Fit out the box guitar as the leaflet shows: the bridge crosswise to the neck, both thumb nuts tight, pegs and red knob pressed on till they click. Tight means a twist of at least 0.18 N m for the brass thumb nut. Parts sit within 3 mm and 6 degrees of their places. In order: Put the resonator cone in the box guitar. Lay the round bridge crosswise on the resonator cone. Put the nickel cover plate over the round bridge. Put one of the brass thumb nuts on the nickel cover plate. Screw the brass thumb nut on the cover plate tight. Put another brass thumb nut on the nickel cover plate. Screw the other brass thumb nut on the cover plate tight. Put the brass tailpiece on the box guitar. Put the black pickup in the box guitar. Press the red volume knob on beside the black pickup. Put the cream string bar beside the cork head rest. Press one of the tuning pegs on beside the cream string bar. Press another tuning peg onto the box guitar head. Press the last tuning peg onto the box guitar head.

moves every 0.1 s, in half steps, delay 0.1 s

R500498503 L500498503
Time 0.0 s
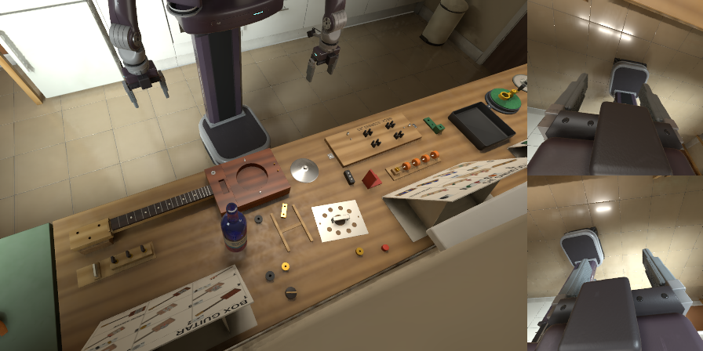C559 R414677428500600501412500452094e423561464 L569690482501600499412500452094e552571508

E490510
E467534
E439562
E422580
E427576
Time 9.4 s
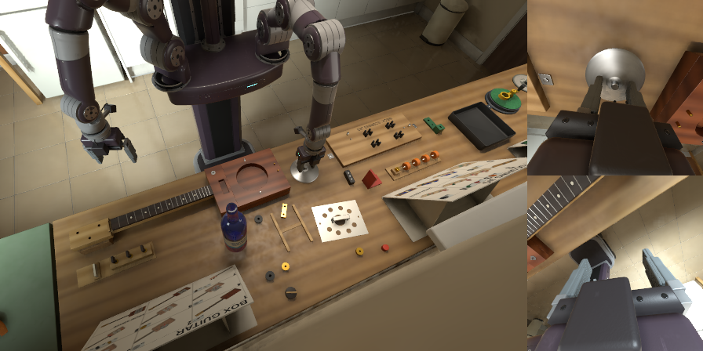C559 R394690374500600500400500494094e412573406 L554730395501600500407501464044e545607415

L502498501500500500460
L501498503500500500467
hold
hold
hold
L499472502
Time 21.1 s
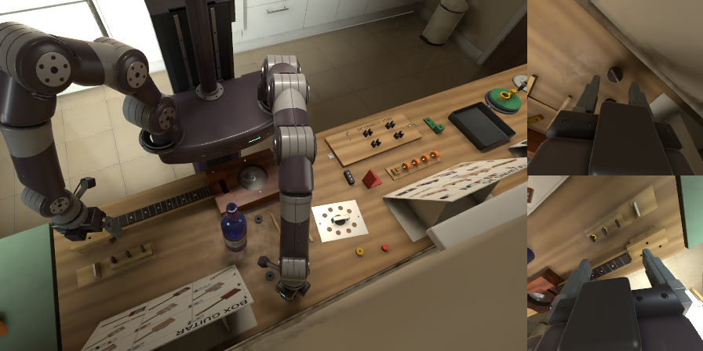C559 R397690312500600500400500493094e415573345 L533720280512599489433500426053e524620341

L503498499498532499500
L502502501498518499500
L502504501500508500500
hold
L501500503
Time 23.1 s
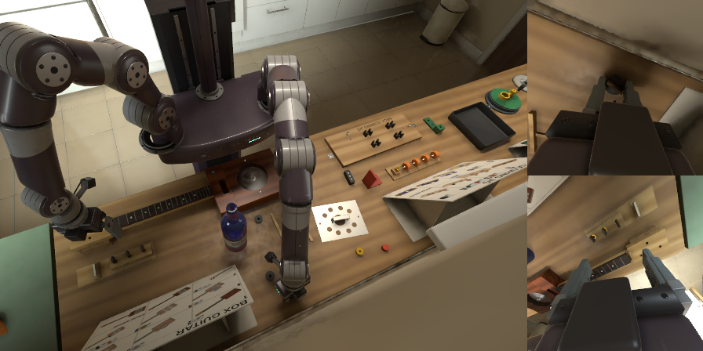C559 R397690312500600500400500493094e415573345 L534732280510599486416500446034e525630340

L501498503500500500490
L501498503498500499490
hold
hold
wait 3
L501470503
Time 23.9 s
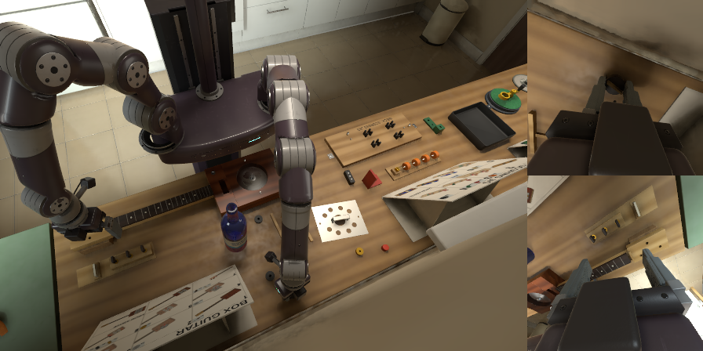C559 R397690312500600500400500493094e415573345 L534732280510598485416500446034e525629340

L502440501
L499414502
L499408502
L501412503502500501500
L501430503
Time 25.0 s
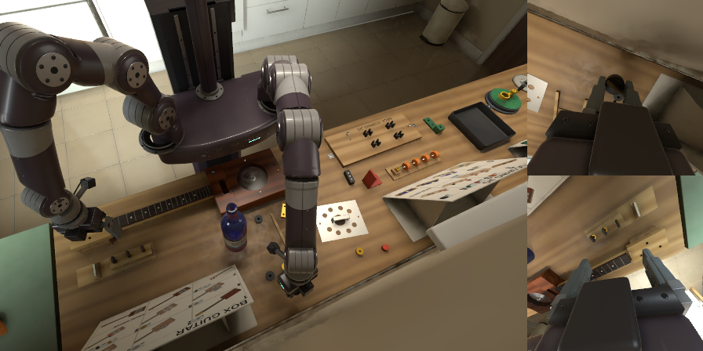C559 R397690312500600500400500493094e415573345 L534708279510598485416500446034e525611344

B489515500
B481526500
B475536500
B469544499
B465551499
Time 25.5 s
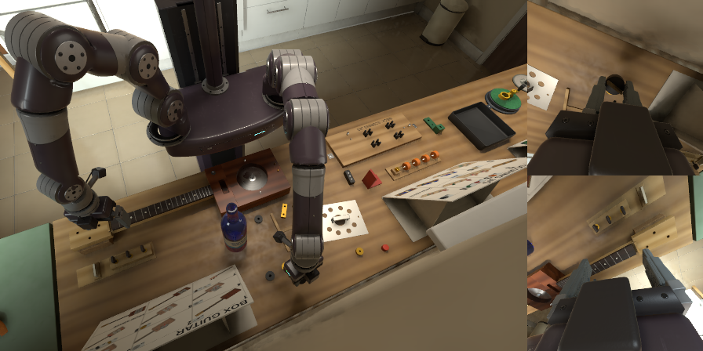C559 R403690322500600500400500493094e421572356 L540708289510598485416500446034e531610354

B463553499
B462554500
B463552500
B467547500
B472540499
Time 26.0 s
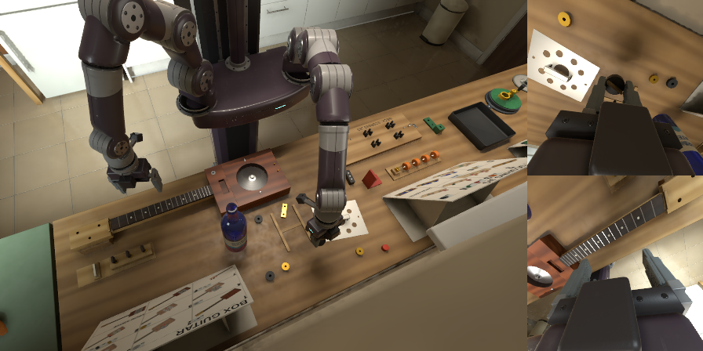C559 R420690351500600500400500493094e438573384 L557708318510598485416500446034e548611382

B477532499
B484522500
B492511500
hold
hold
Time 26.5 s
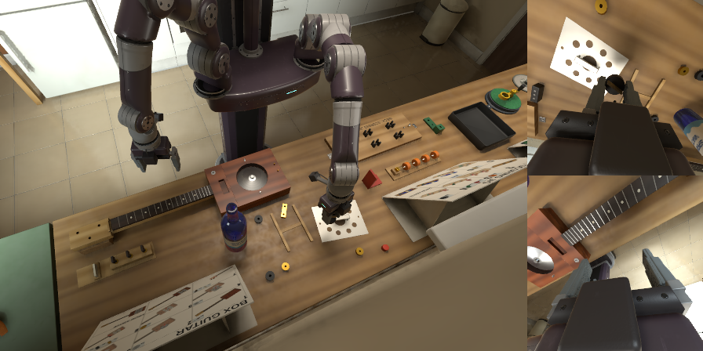C559 R430690367499600500400499493094e447573399 L566708334509598485416500446034e557611398

hold
hold
hold
hold
hold
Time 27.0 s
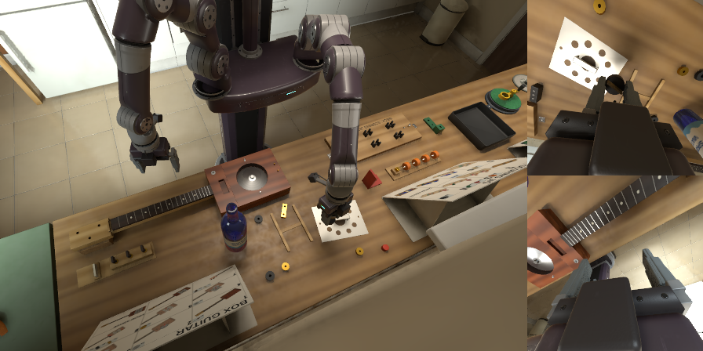C559 R429690367500600500400500493094e447573399 L566708333510598485416500446034e557611398

hold
L475498520500504500500
L448498542500512500500
L422496560502530501500
L409496570506548502500
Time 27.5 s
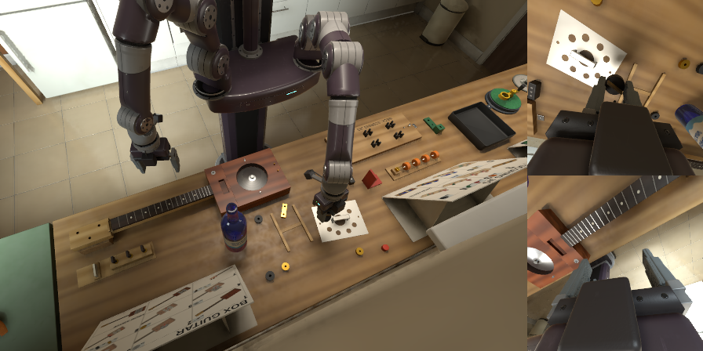C559 R429690366500600500400500494094e447573399 L561708336509598485414500449034e554607399

L401498574506560502500
L398500577506564502500
L398500577503564503500
L396498578503564503500
L398498577501564503500
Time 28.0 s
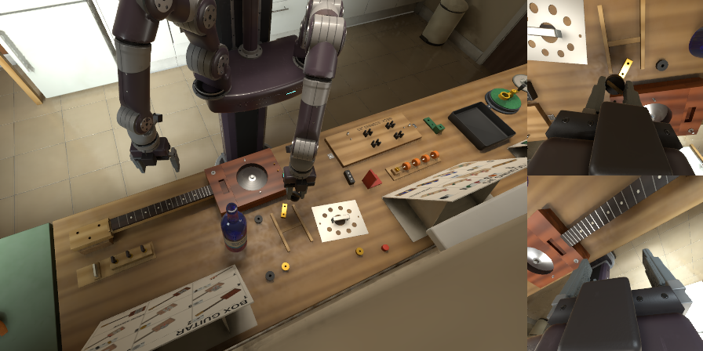C559 R429690366500600500400500494094e447573399 L535708355501599485400501497034e542597407

L396500576501566503500
L399502573499562504500
L408506568499556504500
L427514556499540504500
L445522543499524502500
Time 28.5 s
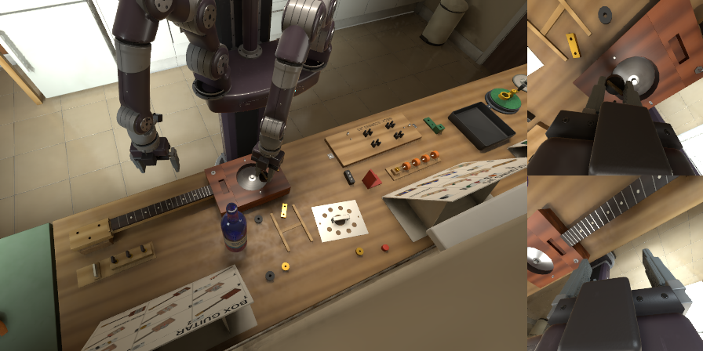C559 R429690367500600500400500494094e447573399 L509709373492599486413501549034e528593415

L469526527499512502500
L484524513
L496516505
L499508502
hold
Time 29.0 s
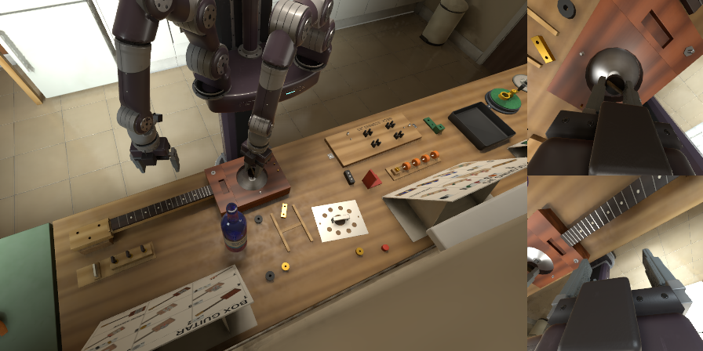C559 R429690366500600500400500493094e447573399 L501715379490599486419500559034e522597416

hold
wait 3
L502500501
L501504498
L501508498500498500500
L500510500
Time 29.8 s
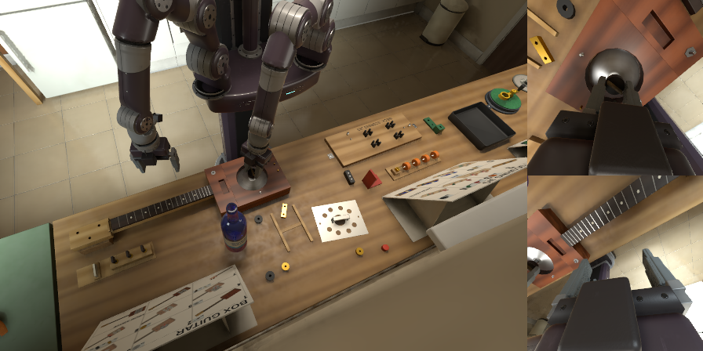C559 R429690367500600500400500494094e447573399 L501716379490598486419500559034e522597415

L501510503
L501508503
L501508503
L502510501
L501510503
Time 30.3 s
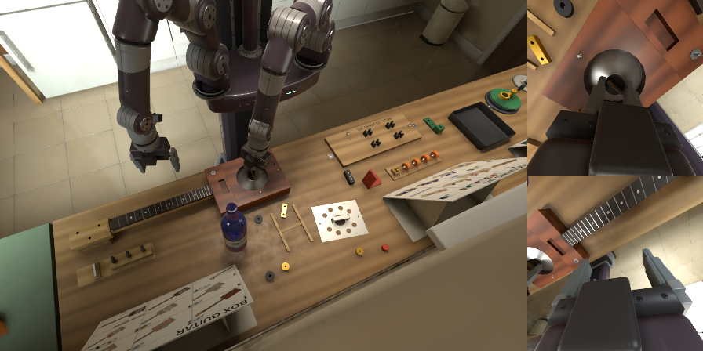C559 R429690367500600500400500494094e447573399 L501718379490599486419500558034e522600414

L501510503
L501506503
hold
hold
hold
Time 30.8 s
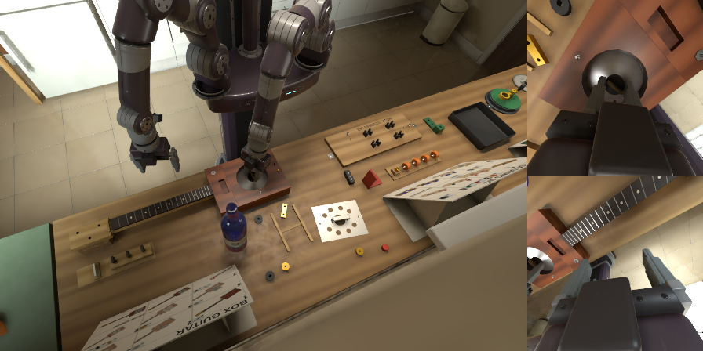C559 R429690366500600500400500494094e447573399 L501721378490599486419500559034e521602413

L501498503500500500511
hold
hold
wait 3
L502476501
L504452500
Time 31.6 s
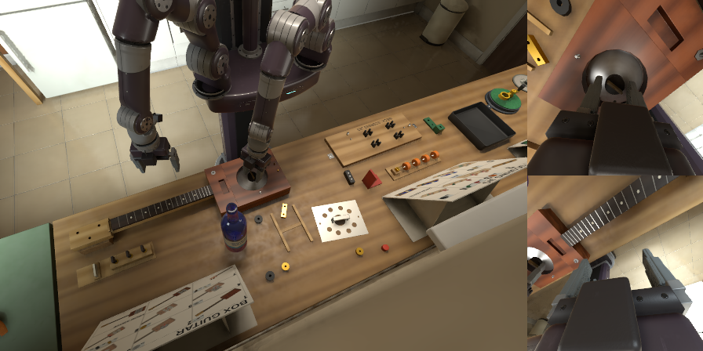C559 R429690367500600500400500494094e447573399 L501721379490599486419500559045e521602413

L528440489500506500500
L556446476501510498500
L586464460502520494500
L604482452503526493500
L614492447503530493500
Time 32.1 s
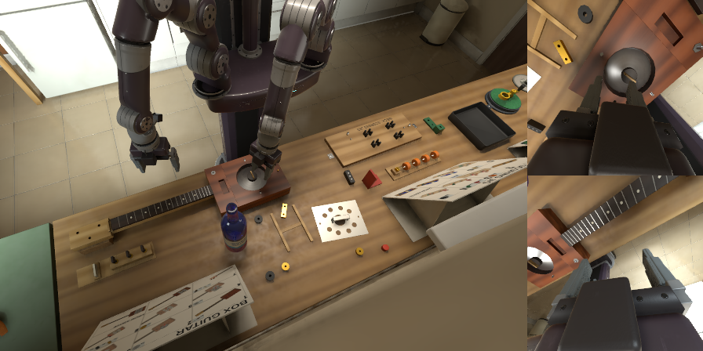C559 R429690367500600500400500493094e447573399 L511709374490599487424501565045e530593415

L618498449503532493500
L618500449504534491500
L618500449504534491500
L615500450503532493500
L618500449503532493500
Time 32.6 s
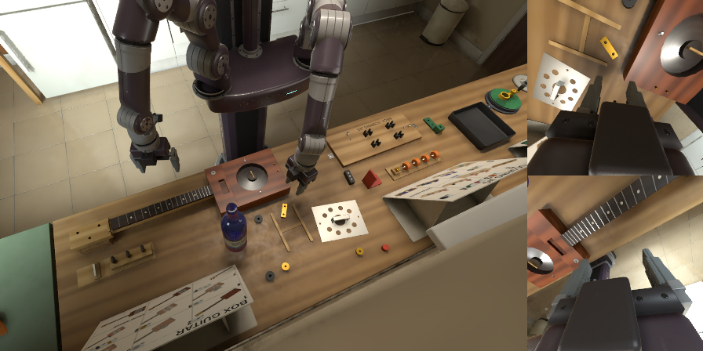C559 R429690366500600500400500493094e447573399 L541708360494600493445502584045e548597407

L619500447503532493500
L616502448503532493500
L610512452505530493500
L599524459504528495500
L577538467501520496500
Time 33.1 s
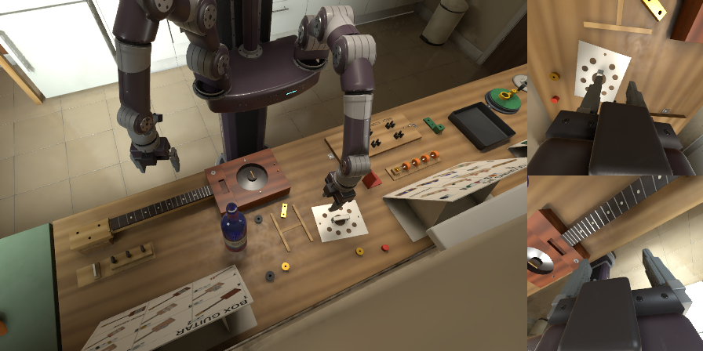C559 R429690366500600500400500493094e447573399 L570709346498600499471501596045e563608400

L549546478500512496500
L527542491
L511532498
L504518501498500499500
L501510503
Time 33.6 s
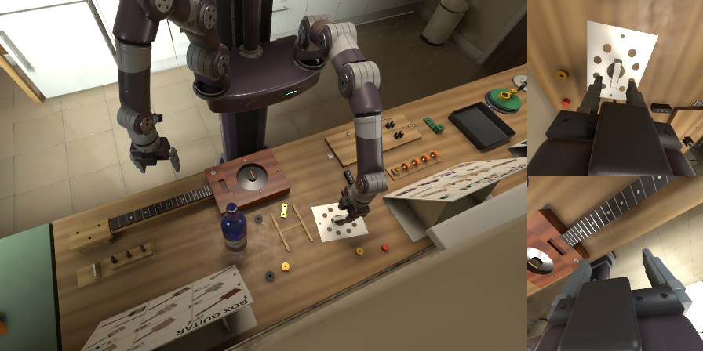C559 R429690366500600500400500493094e447573399 L582719341500600501481499598045e569621396

hold
hold
hold
L502524505
L504548506
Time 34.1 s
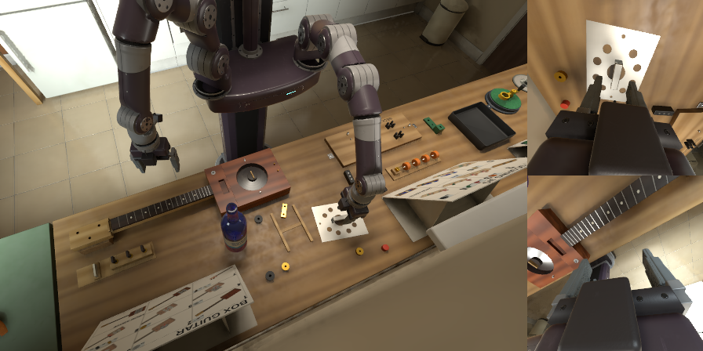C559 R429690366500600500400500494094e447573399 L582720341500600500481500598045e570623396

L504552506
L503538503498498499500
L501520503
L499506502498500499500
L499498502
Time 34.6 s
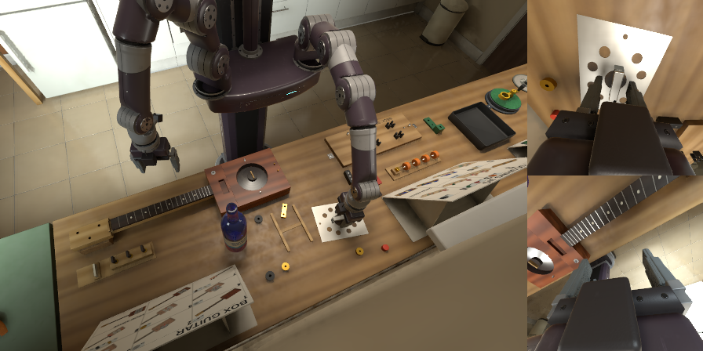C559 R429690366500600500400500493094e447573399 L583730342500600500481500598045e570631395

hold
L501498503500500500460
L501498503500500500460
L501498503500500500460
L501498503500500500485
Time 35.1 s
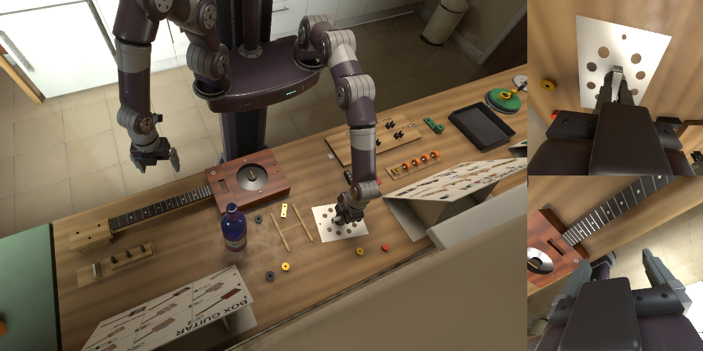C559 R429690366500600500400500494094e447573399 L582730342500600500481500598015e570631395

hold
hold
L501468503
L499436504500496500500
L486408508500476500500
L468396516500452500500
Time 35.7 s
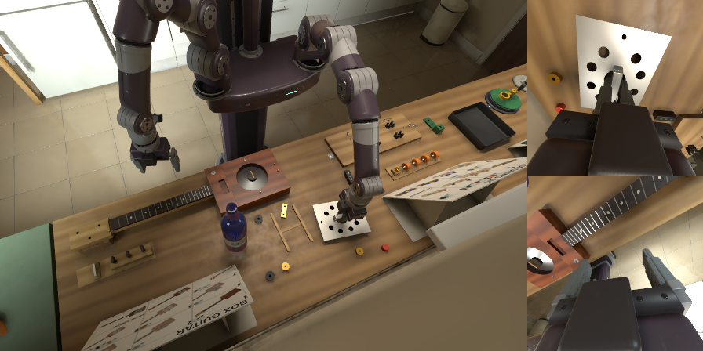C559 R429690366500600500400500494094e447573399 L582723342500600500478500598015e570625396

L438408528500438500500
L411430543500432500500
L393460551502430501500
L388482554502430501500
L384494557502428501500
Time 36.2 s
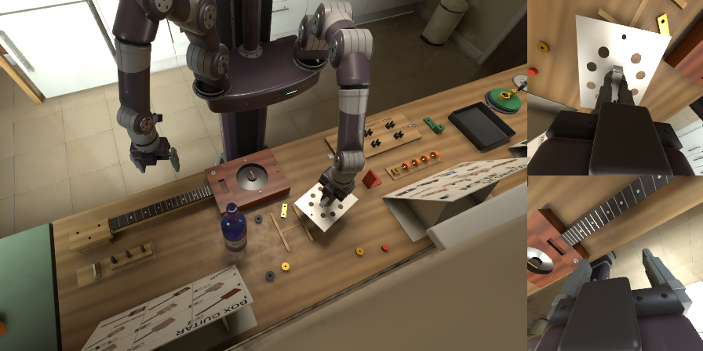C559 R429690367500600500400500494094e447573399 L562706351501600499429501570015e559603402

L386496557502430501500
L384496557501430503500
L382498556499430502500
L384498557500430500500
L384498557502432501500
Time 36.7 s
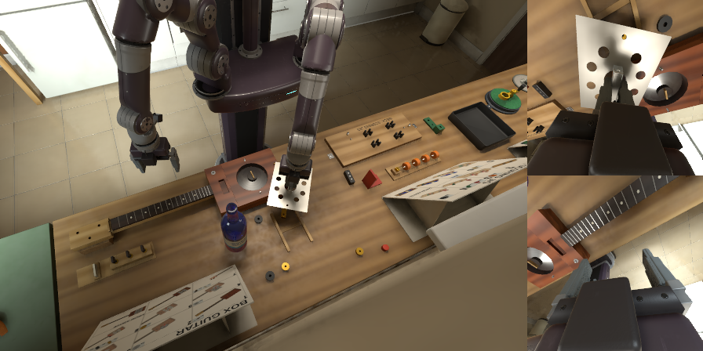C559 R429690366500600500400500494094e447573399 L532706365501600499401501513015e542596409

L390498554501434503500
L395502550499438502500
L413508542500454500500
L429514535500472500500
L455518523499486502500
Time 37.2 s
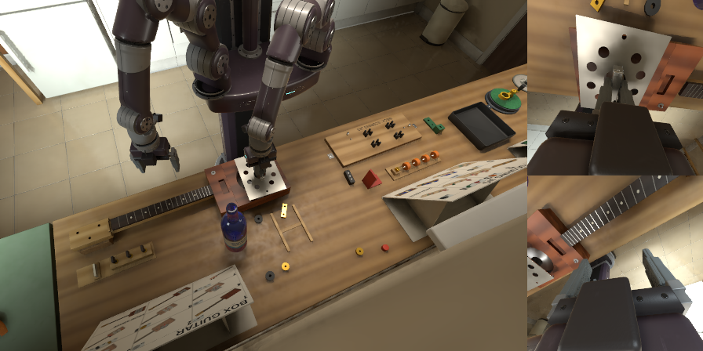C559 R429690367500600500400500494094e447573399 L506707377502600500407501464015e525595415

L478518513
L493514506
L499506502
hold
hold
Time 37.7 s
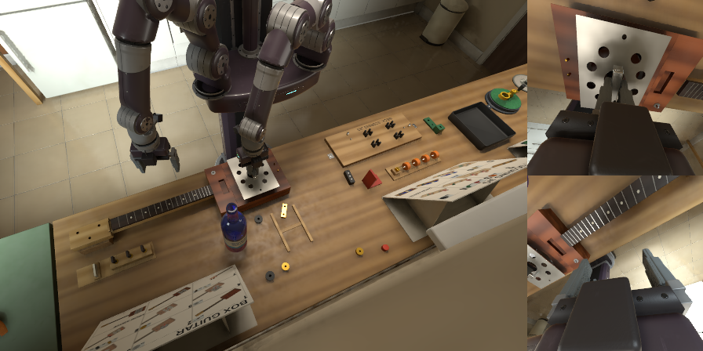C559 R429690366500600500400500493094e447573399 L501711379501600500408500460015e521598415

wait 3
L501500503
L499504502
L499508502
L499508502
L501508503
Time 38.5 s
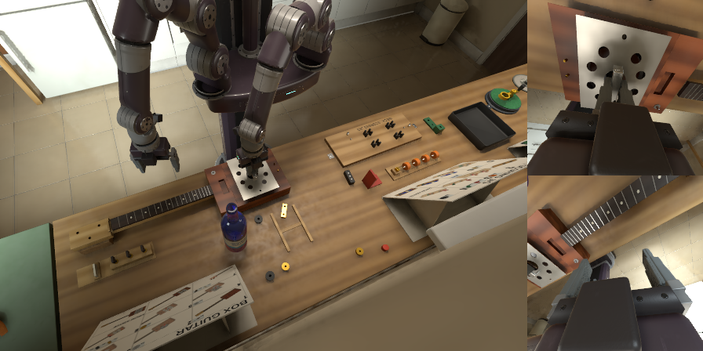C559 R429690366500600500400500494094e447573399 L501712379501600500408501460015e521599415

L501508503
L501508503
L501506503
L501506503
L501506503
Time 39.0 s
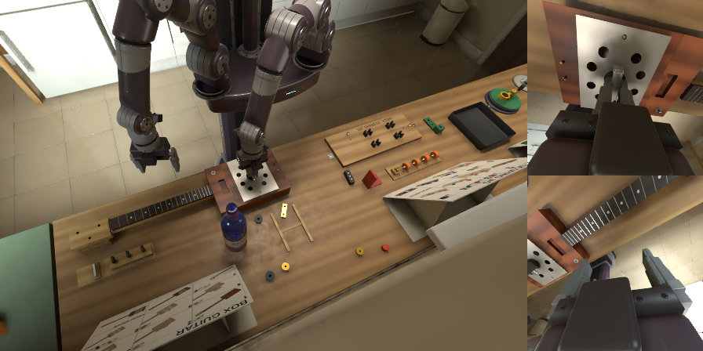C559 R429690366500600500400500494094e447573399 L501715379501600500408500460015e520601414

L501508503
L501508503
L501506503
L501502503
hold
